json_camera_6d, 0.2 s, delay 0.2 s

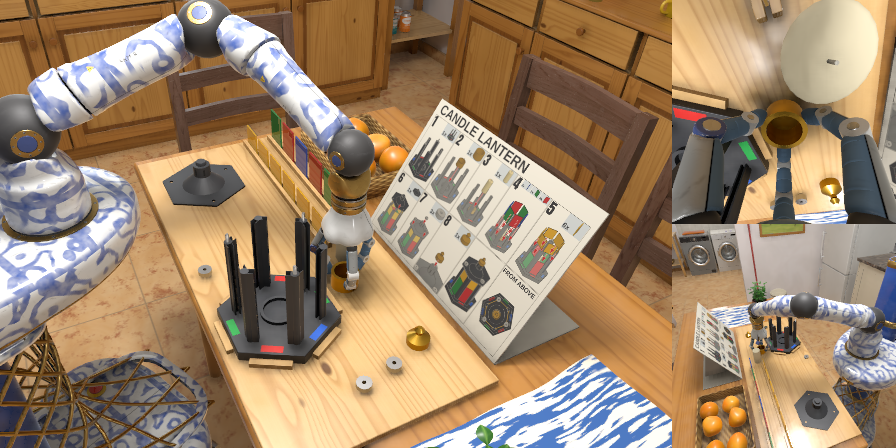R 16 88 1064, -3 80 61, 95 21 -23, 44, tips 0 -30 146, 26 15 146, -26 15 145. Base. Camera 763, 3 -79 -61
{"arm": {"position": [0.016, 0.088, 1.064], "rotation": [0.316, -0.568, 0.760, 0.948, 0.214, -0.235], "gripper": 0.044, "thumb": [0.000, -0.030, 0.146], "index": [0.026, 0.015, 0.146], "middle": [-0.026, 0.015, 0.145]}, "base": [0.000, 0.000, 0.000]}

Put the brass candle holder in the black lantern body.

{"arm": {"position": [0.018, 0.063, 1.045], "rotation": [0.316, -0.567, 0.760, 0.948, 0.214, -0.235], "gripper": 0.029, "thumb": [0.000, -0.009, 0.136], "index": [-0.001, 0.000, 0.132], "middle": [0.000, 0.000, 0.131]}, "base": [0.000, 0.000, 0.000]}
